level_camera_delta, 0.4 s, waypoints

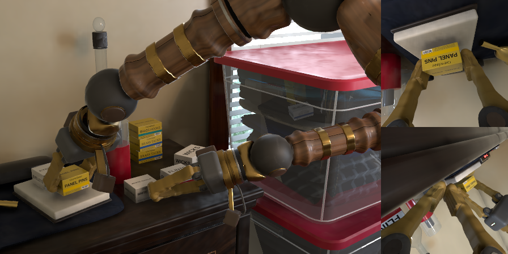R -59 345 705, -95 32 -1, -22 -68 -70, 0. L -201 302 677, -46 76 46, -71 0 -71, 49. Camera 368, 0 31 95, 100 0 0

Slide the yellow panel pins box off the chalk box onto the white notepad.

R500498500500500501501 L500505499500500500498
